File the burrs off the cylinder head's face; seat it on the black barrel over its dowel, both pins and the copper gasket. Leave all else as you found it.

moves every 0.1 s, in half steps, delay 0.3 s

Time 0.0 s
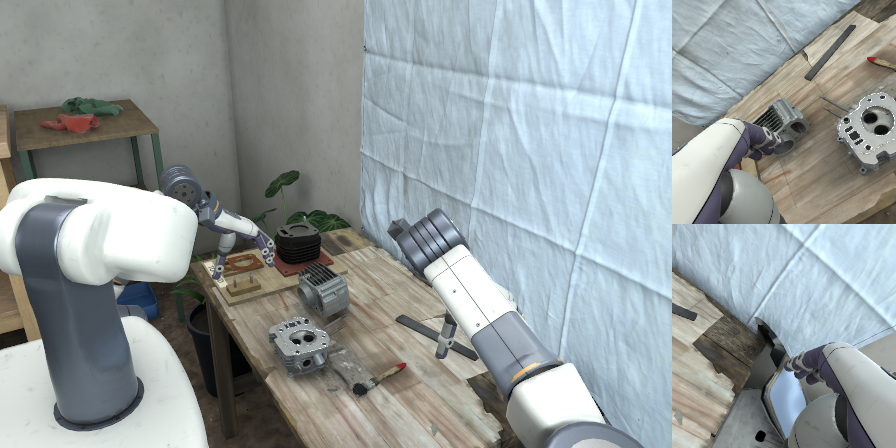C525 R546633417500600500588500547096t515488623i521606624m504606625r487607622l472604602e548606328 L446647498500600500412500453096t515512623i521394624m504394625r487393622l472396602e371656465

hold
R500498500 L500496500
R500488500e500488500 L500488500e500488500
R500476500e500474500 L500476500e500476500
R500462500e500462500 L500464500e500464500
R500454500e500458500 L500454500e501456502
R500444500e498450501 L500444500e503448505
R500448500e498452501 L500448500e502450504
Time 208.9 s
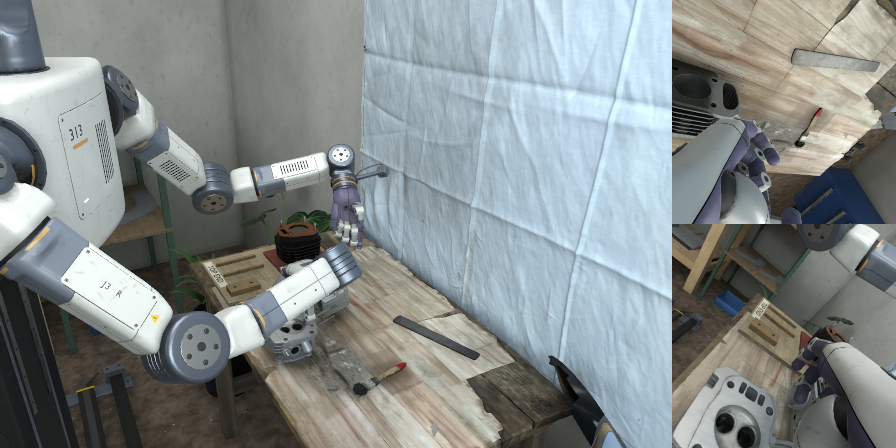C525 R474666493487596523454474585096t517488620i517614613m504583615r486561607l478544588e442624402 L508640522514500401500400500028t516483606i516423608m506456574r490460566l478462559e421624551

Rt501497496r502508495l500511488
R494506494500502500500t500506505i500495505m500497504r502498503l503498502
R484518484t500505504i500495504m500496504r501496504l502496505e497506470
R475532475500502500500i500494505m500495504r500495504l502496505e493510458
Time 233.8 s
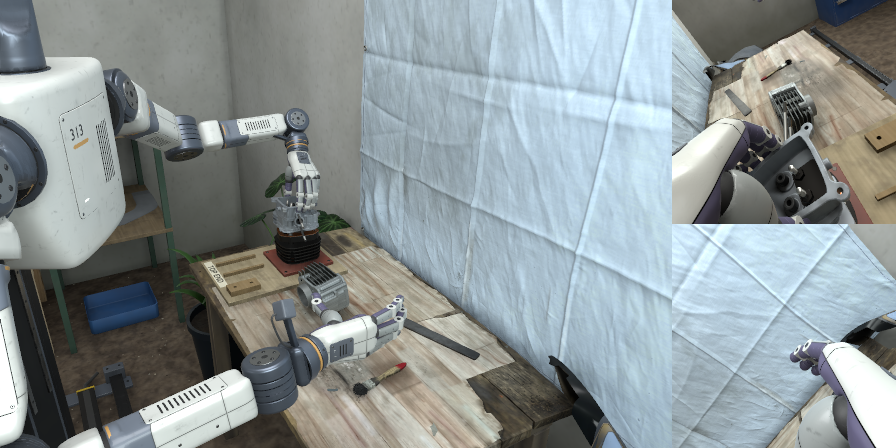C525 R503631442513500599599500487096t515477617i521617617m504618619r487618615l472614595e403635354 L466649591480597485451503587066t515488625i521405626m504409626r487412622l473410609e398601579

L499508498
L499512498
hold
hold
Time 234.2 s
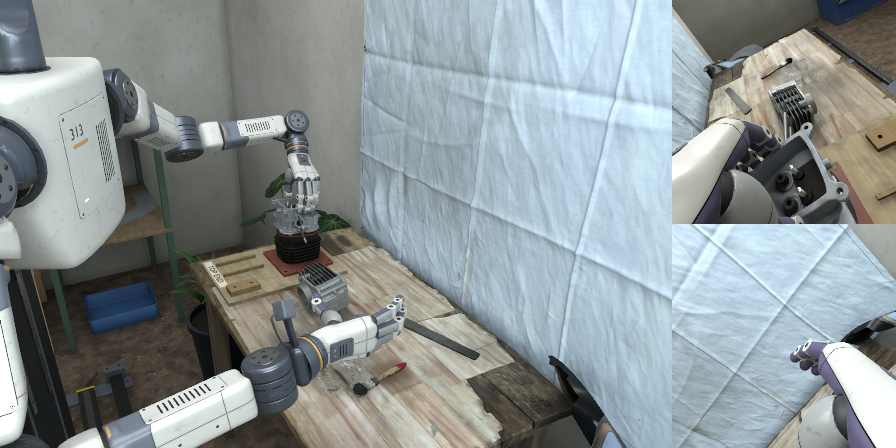C525 R503631442513500599599500487096t515477617i521617617m504618619r487618615l472614595e403635354 L466650591480597485451504587066t515488625i521405626m504409626r487412622l473410609e398602579

hold
L498502496
L498496496500500500500
L499490498
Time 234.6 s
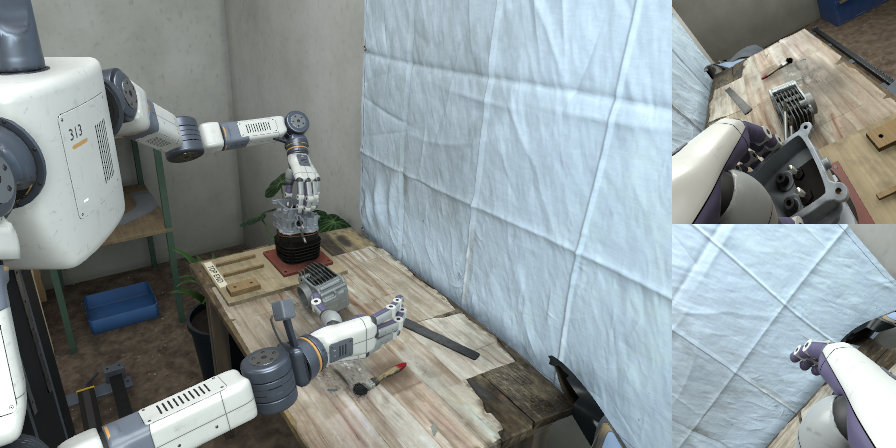C525 R503631442513500599599500487096t515477617i521617617m504618619r487618615l472614595e403635355 L466651591481597485451504587066t515488625i522405626m504409626r487412622l473410609e399602579

L500486500
L500486500
hold
hold
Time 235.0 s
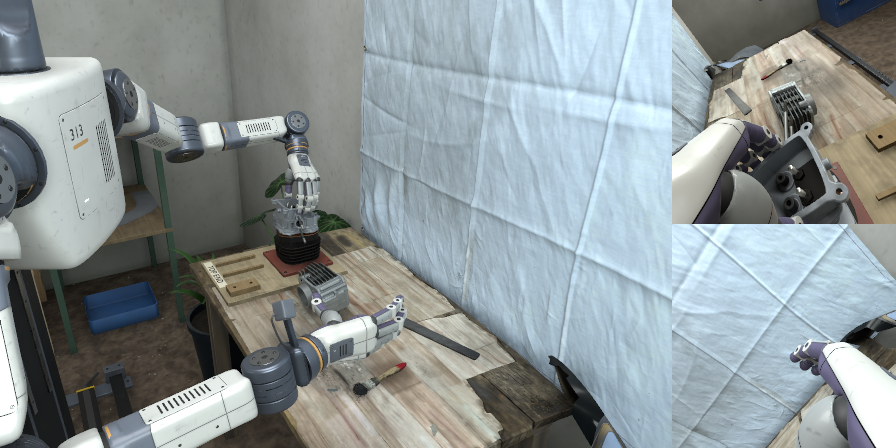C525 R503631442513500599599500487096t515477617i521617617m504618619r487618615l472614595e403635354 L466651590480597484451504587066t515488625i522405626m504409626r487412622l473410609e399602579

L500492500t504444477r501508500l499500500
hold
L499494498
L496494497502500499500
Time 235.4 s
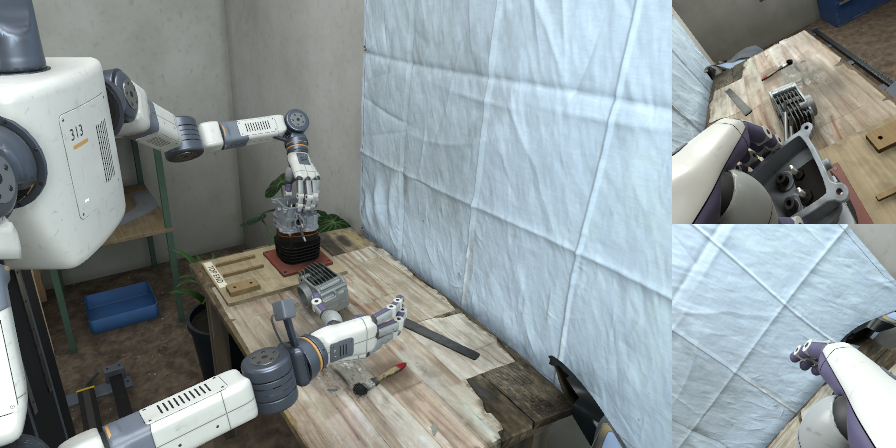C525 R503631442513500599599500487096t515477617i521617617m504618619r487618615l472614595e403635354 L466650590480597484451504587066t515488625i522405626m504409626r487412622l473409609e398602579

L496496497503500496500
L498498496
L499498498
L500498500
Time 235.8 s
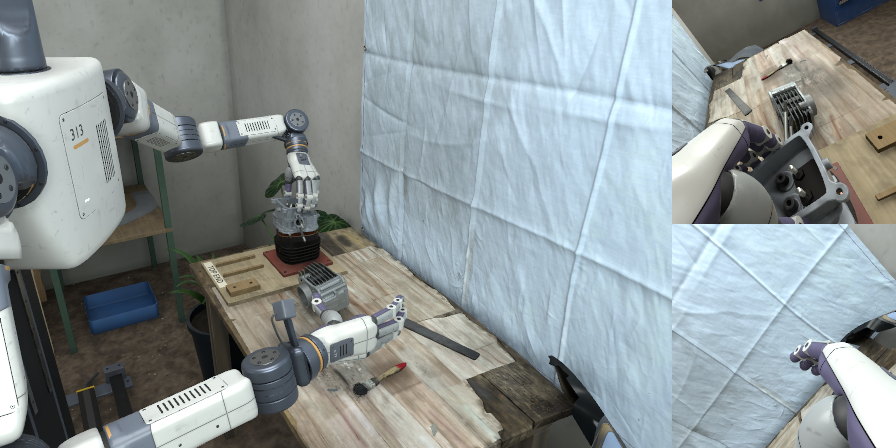C525 R503631442513500599599500487096t515477617i521617617m504618619r487618615l472614595e403635354 L465650590481597485451504587066t515488625i522405626m504409626r488412622l473409609e398602579

hold
L501496497
L501498497
L499500498
